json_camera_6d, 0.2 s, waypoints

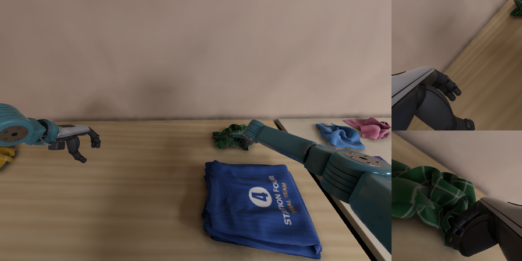R 249 83 754, 1 75 66, 42 -60 68, 0, tips 16 41 122, 21 56 125, 4 57 125. L -362 72 506, 0 77 64, -11 64 -76, 50, tips 15 -15 125, 21 -80 126, 4 -79 125. Base. Head 0 40. Camera 1343, 0 -77 -64
{"right": {"position": [0.249, 0.083, 0.754], "rotation": [-0.907, -0.273, 0.322, 0.422, -0.602, 0.678], "gripper": 0.000, "thumb": [0.016, 0.041, 0.122], "index": [0.021, 0.056, 0.125], "middle": [0.004, 0.057, 0.125]}, "left": {"position": [-0.362, 0.072, 0.506], "rotation": [0.993, 0.074, -0.087, -0.115, 0.638, -0.761], "gripper": 0.050, "thumb": [0.015, -0.015, 0.125], "index": [0.021, -0.080, 0.126], "middle": [0.004, -0.079, 0.125]}, "base": [0.000, 0.000, 0.000], "head": [-0.001, 0.698]}

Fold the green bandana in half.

{"right": {"position": [0.250, 0.086, 0.756], "rotation": [-0.907, -0.271, 0.323, 0.422, -0.599, 0.681], "gripper": 0.000, "thumb": [0.018, 0.062, 0.113], "index": [0.020, 0.040, 0.117], "middle": [0.004, 0.049, 0.121]}, "left": {"position": [-0.361, 0.072, 0.506], "rotation": [0.993, 0.074, -0.087, -0.115, 0.638, -0.762], "gripper": 0.050, "thumb": [0.015, -0.015, 0.125], "index": [0.021, -0.080, 0.126], "middle": [0.004, -0.079, 0.125]}, "base": [0.000, 0.000, 0.000], "head": [-0.001, 0.698]}
